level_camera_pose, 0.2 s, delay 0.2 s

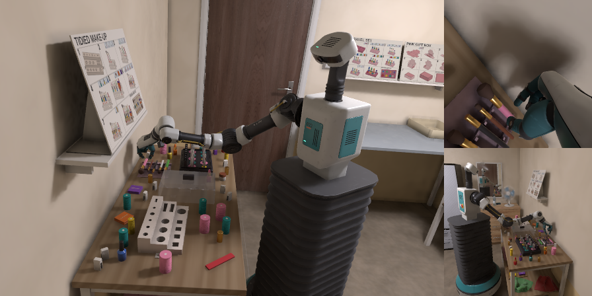R -324 670 1412, -1 93 37, -100 2 -9, 10, tips 15 29 124, 15 64 125, 6 44 74, -10 40 66, -22 39 60. Base. Camera 751, 3 39 92, 100 -8 0
R419668603499593537400502491010t500500500i500500500m500500500r500500500l500500500 B500500500

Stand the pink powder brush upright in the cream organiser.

R414673608499591541400500496010i500501500
